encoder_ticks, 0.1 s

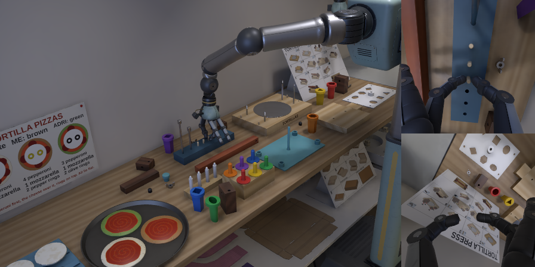R joints 137 56 -132 112 -79 22 9, 474 -352 321, 0 0 -100, -64 77 0, 28, tips 0 -24 129, 23 102 129, 0 22 131, -23 103 129. L joints 90 58 -124 72 -62 3 -73, 511 549 53, -4 14 -99, 100 0 -4, 9, tips 0 16 145, 23 -103 129, 0 -11 147, -23 -103 129. Torso joints 868. Base. Camera -747 1620 949, 68 -56 -47, -66 -75 -8
3602,2684,543,3327,1144,2295,2152,28,0,-24,129,23,102,129,0,22,131,-23,103,129,3074,2705,632,2868,1346,2081,1216,9,0,16,145,23,-103,129,0,-11,147,-23,-103,129,868,0,0,2048

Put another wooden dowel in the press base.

3603,2684,543,3328,1143,2295,2152,29,0,-25,129,23,103,129,0,22,131,-23,102,129,3073,2704,631,2867,1346,2082,1216,0,0,12,145,23,-102,129,0,-7,146,-23,-103,129,868,0,0,2048
